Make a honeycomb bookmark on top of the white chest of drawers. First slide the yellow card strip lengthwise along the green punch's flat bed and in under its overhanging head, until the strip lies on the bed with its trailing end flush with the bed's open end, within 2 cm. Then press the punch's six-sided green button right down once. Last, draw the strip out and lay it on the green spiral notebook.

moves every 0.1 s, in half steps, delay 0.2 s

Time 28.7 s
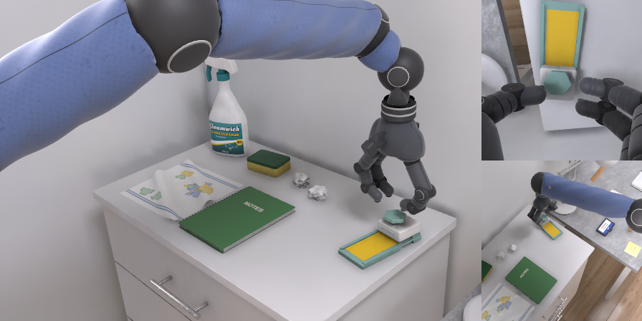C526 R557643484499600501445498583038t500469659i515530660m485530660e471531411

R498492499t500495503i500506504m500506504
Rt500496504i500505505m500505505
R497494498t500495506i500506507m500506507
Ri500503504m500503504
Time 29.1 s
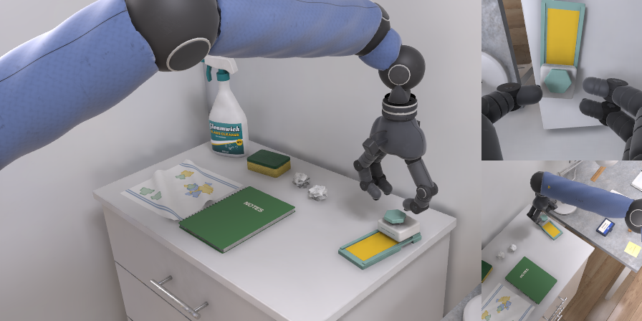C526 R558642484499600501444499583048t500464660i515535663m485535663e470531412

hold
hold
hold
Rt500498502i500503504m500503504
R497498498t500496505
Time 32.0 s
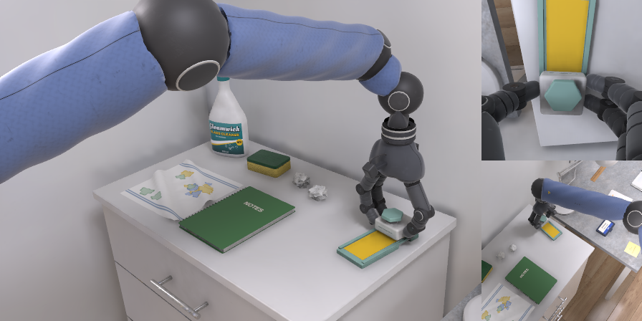C526 R558654485499600501444499583055t500462673i515539675m485540675e473537412

Ri500490496m500489496
hold
R495488497502500497500
R493480495506500492500
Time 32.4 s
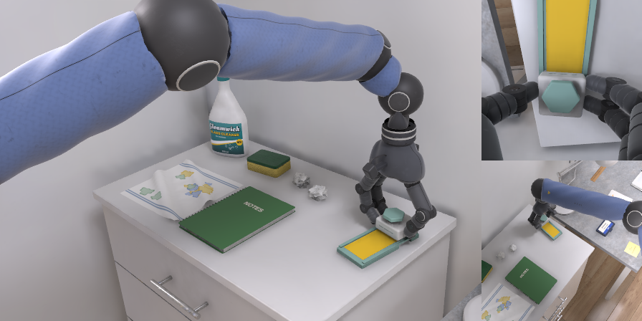C526 R558655484499600501444499583054t500461670i515538671m485538671e473537412

R490474493510500490500e506488456
R491476492508500488500e500484457
R490476493509500487500e501484460
R487478494509500487500e499482456
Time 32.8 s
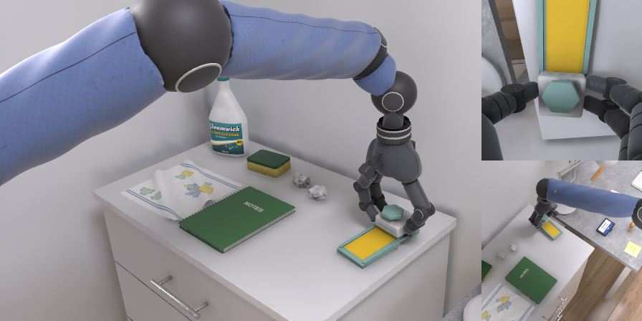C526 R557652484505600505444499583054t500461670i515538671m485538671e474534404

R488476492510500485500e497480454
R487476491510500485500e492474458
R485478490510500485500e493480457
R485480490511500483500t500513497i500489497e498490450
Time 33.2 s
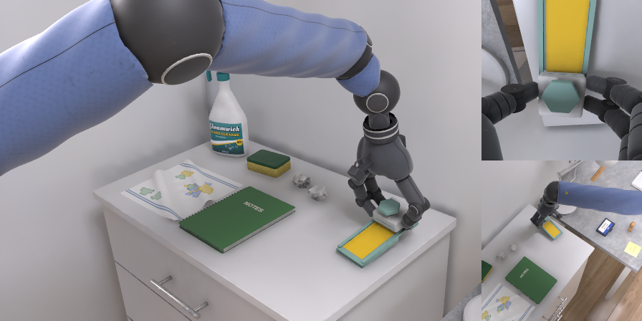C526 R556648483517598512444499583054t500461670i515538671m485538671e473528391

R486480488511500483500e499496448
R486480488511500483500t500514496i500488496m500488496e497496452
R484480492512500486500e496496456
R485480490510500485500
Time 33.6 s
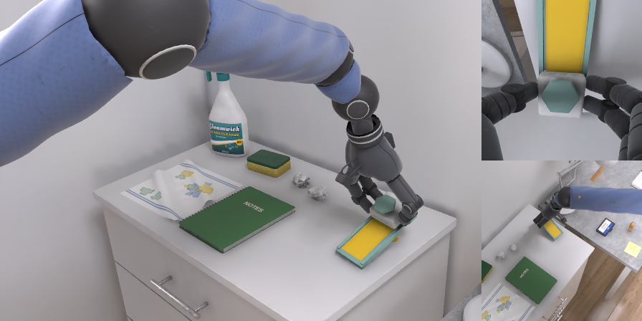C526 R553644481529594520444499583055t500460670i515537670m485538671e470522379

R485480490511500483500
R485480490510500485500
R487482491509500487500
R492488494506500492500
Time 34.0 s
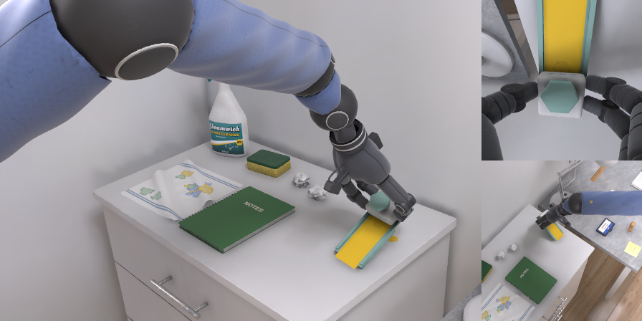C526 R551641480539588528444499583054t500460670i515537670m485537670e468519368

R495492497
hold
hold
hold
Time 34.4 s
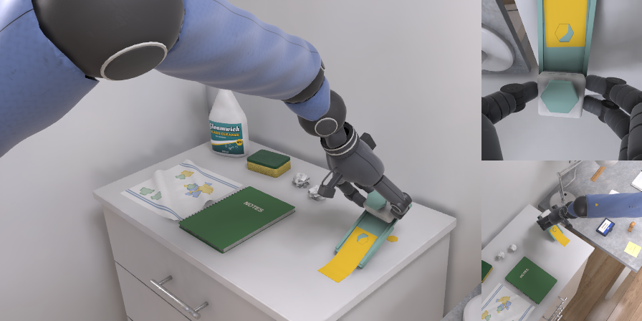C526 R550639479544585531444499583054t500460670i515537670m485537670e467517364

R498494499
R502498501497500505500
R507504505493500510500
R510512507489500517500
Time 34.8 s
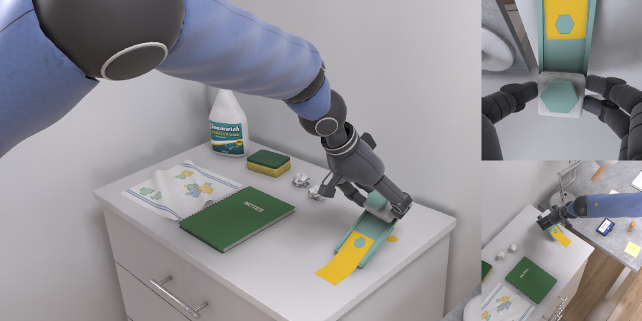C526 R550639479543585530444499583054t500460670i515537670m485537670e467517364

R513514509486500520500
R515516510485500521500
R515514510485500521500e524546567
R510514507488500521500
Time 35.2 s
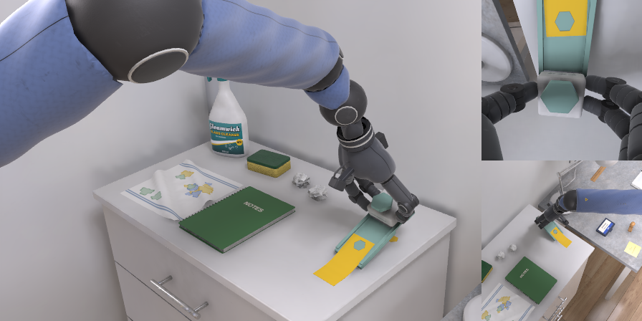C526 R553643481532592522444499583054t500460670i515537670m485537670e469521373

R509512504489500517500
R507510505490500515500
R504510505491500513500
R505510503491500513500
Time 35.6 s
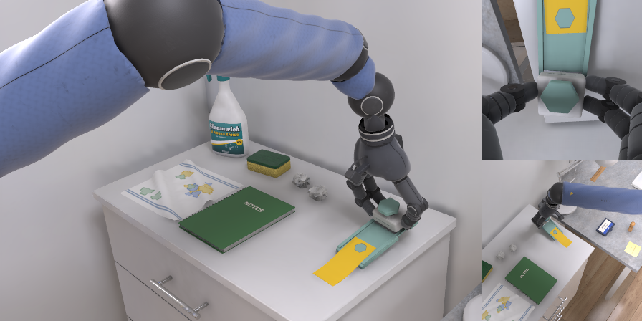C526 R555647482519597514444499583054t500460670i515537670m485537670e473527386

R507510505491500513500
R505510503492500512500
R502508501493500510500
R500504500495500507500
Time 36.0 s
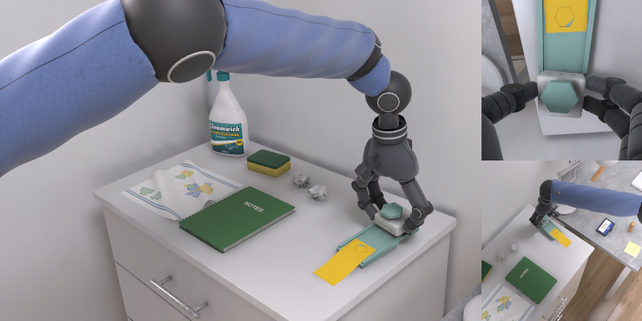C526 R557652484507600506444499583054t500460670i515537670m485537670e473530400

R500504500497500505500
R500502500497500505500
R500502500498500503500t500507498i500494498m500494498
R497500501499500502500t500499500i500499500m500499500
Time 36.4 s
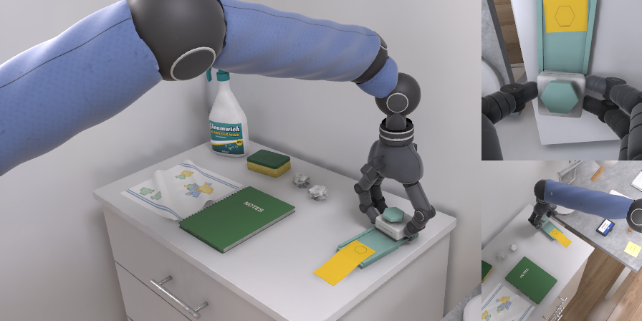C526 R558654484501600502444499583054t500460670i515537670m485537670e472533410

Rt500499503i500501503m500501503
Rt500498505i500502505m500502505
Rt500497507i500499505m500499505
Rt500494505i500506505m500506505
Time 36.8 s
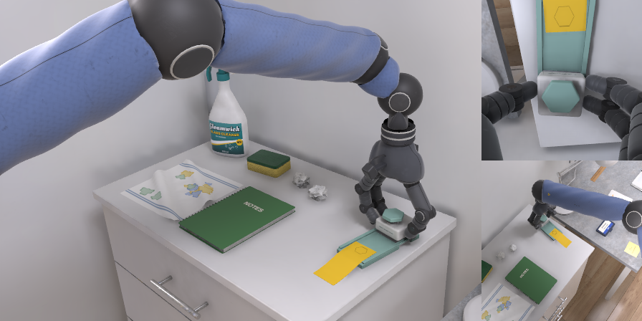C526 R558655485499600501444499583058t500458672i515539672m485539672e471534414

Rt500495502i500507503m500507503
Rt500496500i500507502m500507502
Ri500504501
Ri500503500m500502500
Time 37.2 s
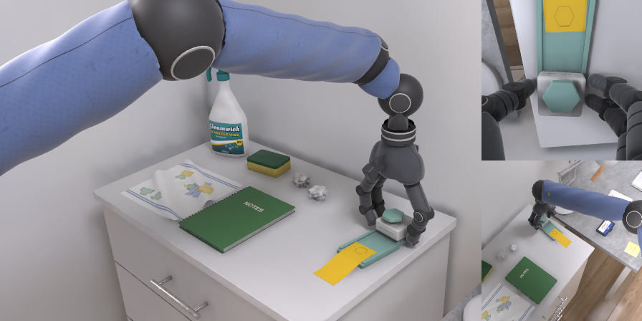C526 R558655485499600501444499583069t500452678i515544677m485544678e472534414

hold
Ri500501500m500501500
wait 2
R482488488
R465482476
R457478468e497474462
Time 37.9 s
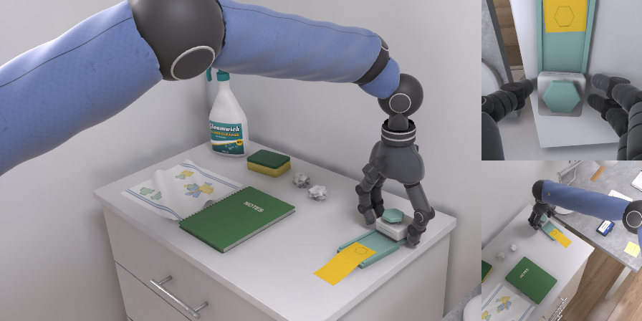C526 R557655484499600501444499583075t500450677i515548678m485548678e472534413

R450480466t500502499i500498500m500498499e490462469
R452482467t500508491i500490488m500490487e490468472
R455490470t500512485i500488484m500488483e497484469
R457496471t500510489i500497497m500498498
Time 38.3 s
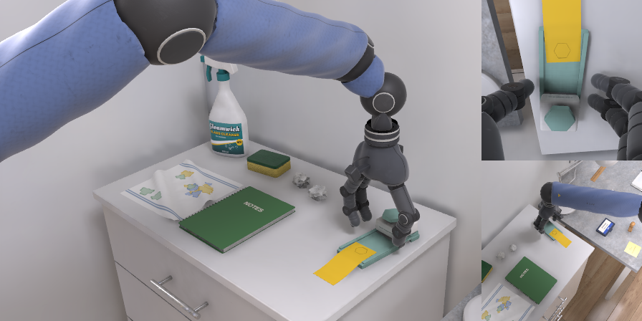C526 R548651478500600502444499583072t500452676i515547678m485546677e470526402

R459498472t500508498i500497501m500497501
R459498472t500497501i500497494m500498495
R457496471t500497499i500497493m500497493
R457496471t500498496i500499494m500499494
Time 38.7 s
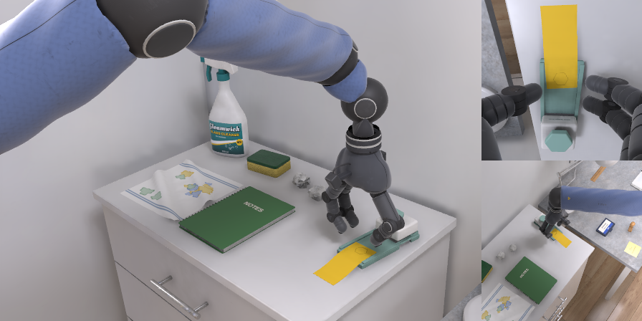C526 R540651473500600502444499583052t500464665i515539670m485539669e469521392

R457498471t500502495
R460498473t500506500i500495498m500495498
R465498476t500498502i500500499m500500499
R477496484t500499499m500501500
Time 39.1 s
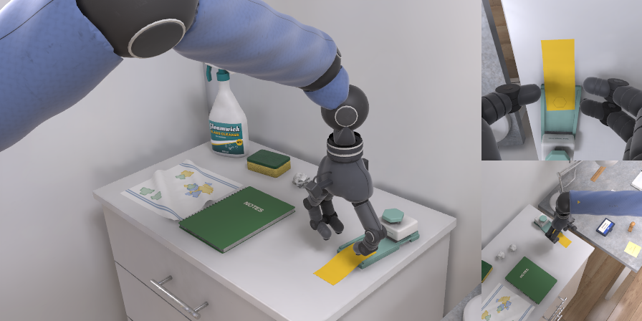C526 R530651466500600502444499583048t500463661i515534661m485534661e468518382

R490496493t500499497
hold
hold
R492508490499494502500
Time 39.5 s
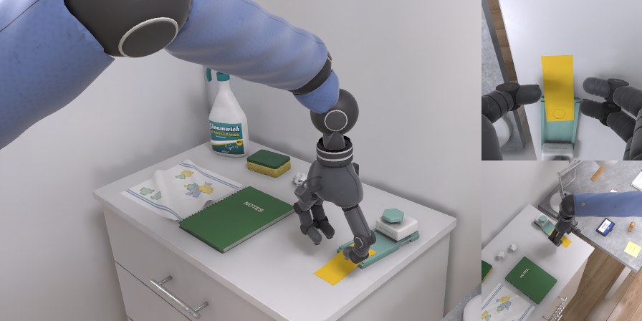C526 R526651463500600501444499583048t500464660i515534661m485534661e467516378

R485522483499488502500
R486530481500488500500
R490530483500490500500
R491528489500494500500
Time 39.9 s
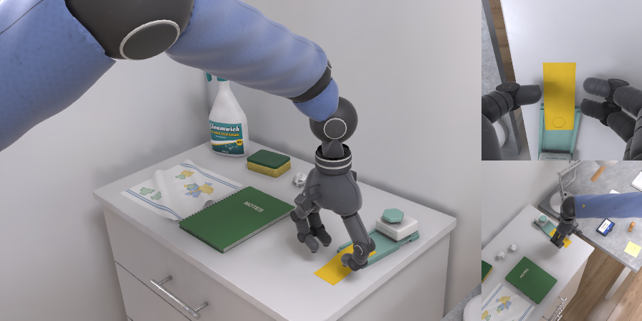C526 R525655461499600501440499580048t500464660i515535661m485534661e468517377

R495522497
R498516499
R498512499
hold
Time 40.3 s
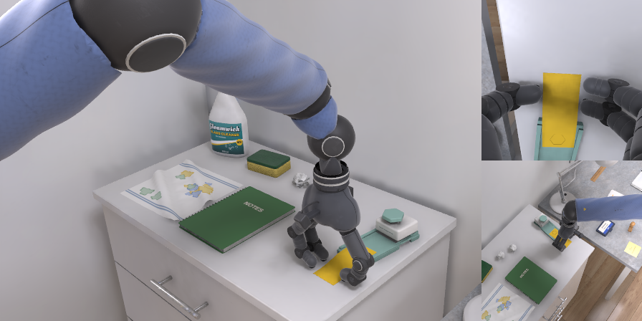C526 R524661460499600500437499577048t500464660i515535661m485534661e469520377

R497500498
Rt500504499i500496499m500496499
Rt500511500i500488500m500488500
Rt500511500i500488500m500488500
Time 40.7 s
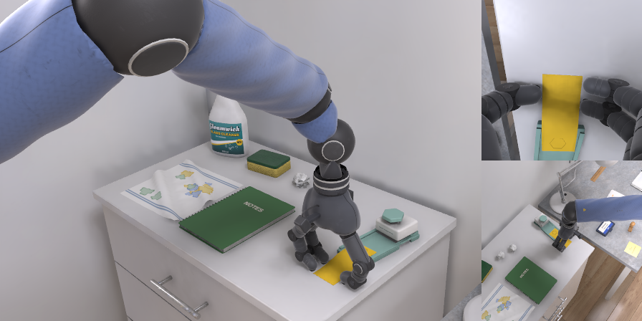C526 R524662460499600501437499577048t500464659i515535661m485534661e470521377

Rt500501500i500499500m500500499
Rt500504498i500499498m500498498
Rt500505498i500498498m500497498
Ri500497499
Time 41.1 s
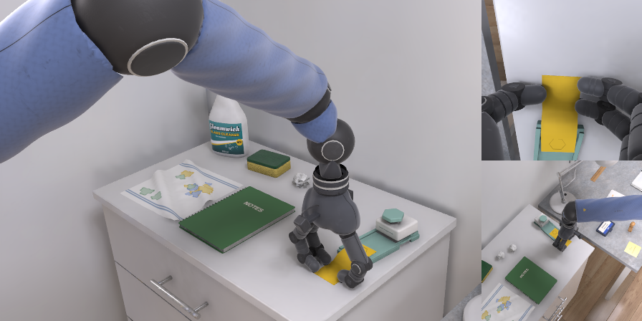C526 R524662460499600501437499577035t500470660i515528661m485528661e470521377

hold
hold
R497490498e500500507
R493480495
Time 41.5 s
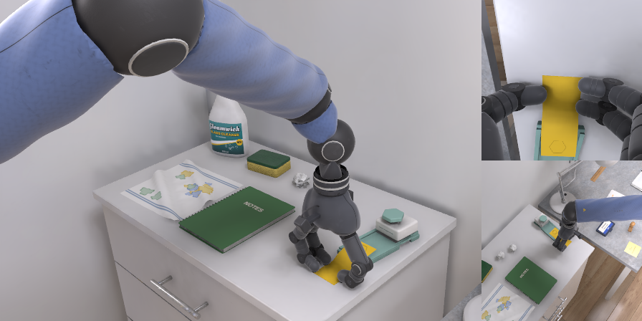C526 R524663459499600500437499577036t500470659i515529660m485529660e470521377

R492468494
R492460494
R490448493
R488436492
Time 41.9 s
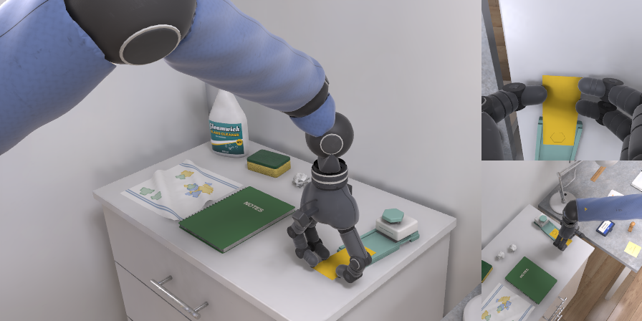C526 R523659459499600501437499578035t500471659i515529660m485529660e468518376

R485432494
R482434502
R472448520500498500500
R462460537
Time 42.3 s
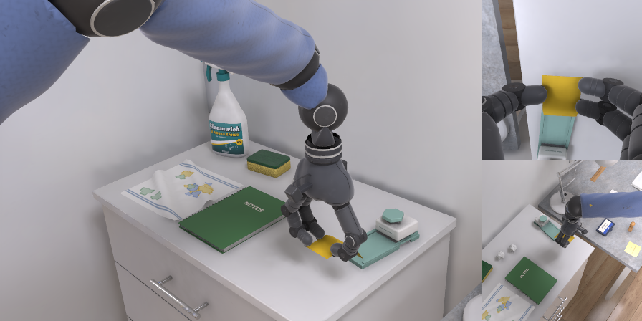C526 R520645458499600501437499577035t500471659i515529660m485529660e463510373

R454478553e500498536
R449492564499498502500e504504547
R441496576e508510552
R439496582502498501500e509512554
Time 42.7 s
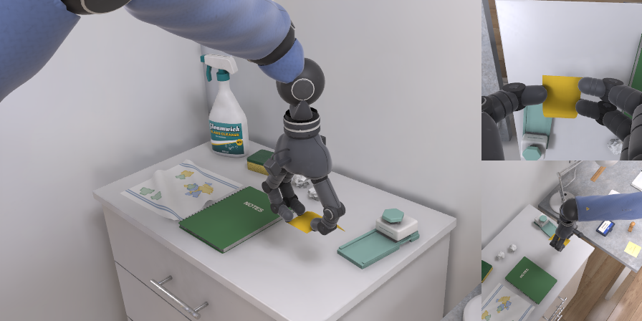C526 R512638468499600501436499577035t500471659i515529660m485529660e461506376

R436496583
R436496583502498501500
R435496584
R438496584502498501500
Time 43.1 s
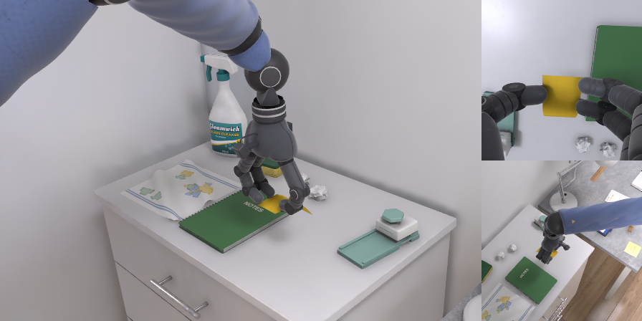C526 R498638486499600500435499576035t500471659i515529660m485529660e461506387

R440496580e490504571
R442496574502498501500e487502569
R452494559
R466496542503498499500
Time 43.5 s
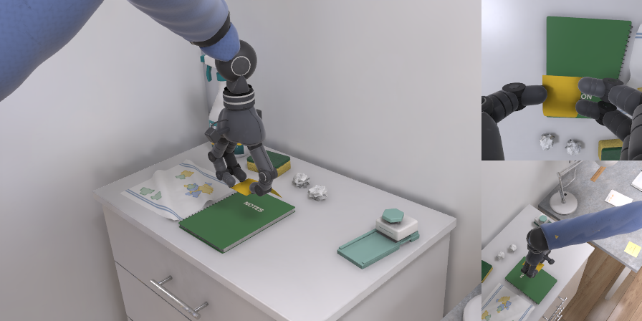C526 R485639505499600500434499575035t500471659i515529660m485529660e459506403

R484496520
hold
hold
hold
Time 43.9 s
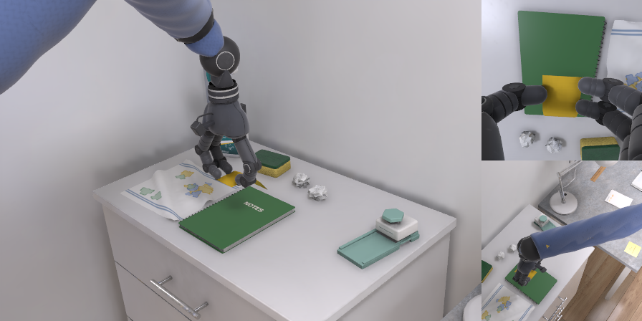C526 R479639513499600500433499574035t500471659i515529660m485529660e457506411

R492514494
R485532490
R481542485
R482544483
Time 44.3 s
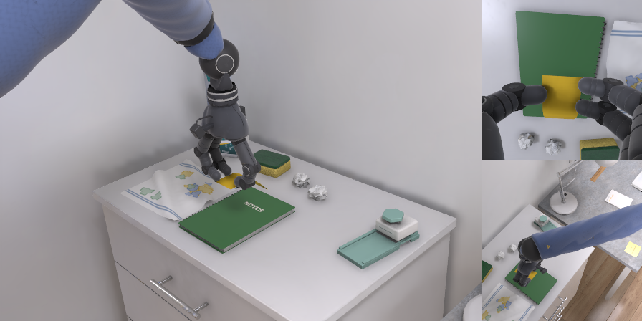C526 R478641512499600501433499574035t500471659i515529660m485529660e457507411

R482540483
R483534486
R483532486
R485530487
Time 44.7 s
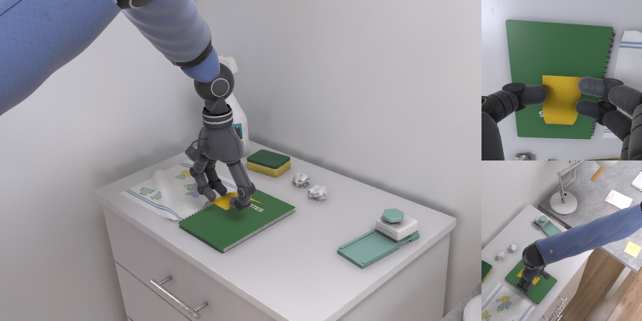C526 R475651509499600501433499574035t500471659i515529660m485529660e461512410

R490524490
R495518494t500504498m500497499
R496510495t500501499i500499500m500499500
Rt500497499i500503500m500503500
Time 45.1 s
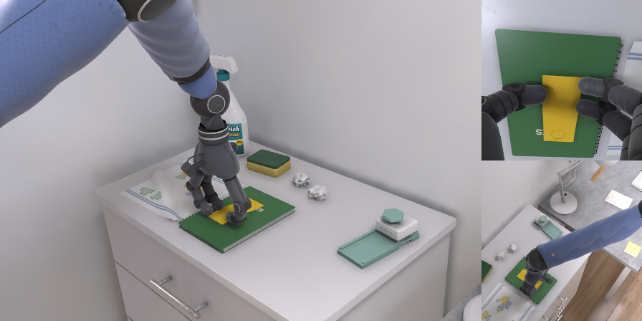C526 R473658507499600501433499574035t500471659i515529660m485529660e463515409

Rt500493500i500506500m500506500
Rt500493501i500507501
Rt500494501
R498496499i500502500
